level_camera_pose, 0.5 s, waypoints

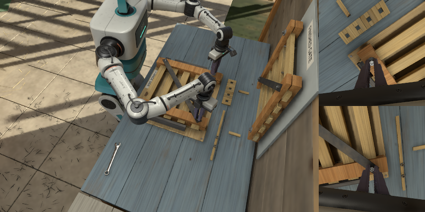R 196 934 607, 1 100 -1, 76 -1 -65, 12. L 319 934 923, 0 100 0, -73 0 -68, 12. Base. Camera 1023, 0 81 58, 100 0 0
R549734402501600499576499435012 L580733481500600500427500432012 B500500500

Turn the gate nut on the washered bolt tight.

R549734402501600500479500402000 L580734481500600500405500531000
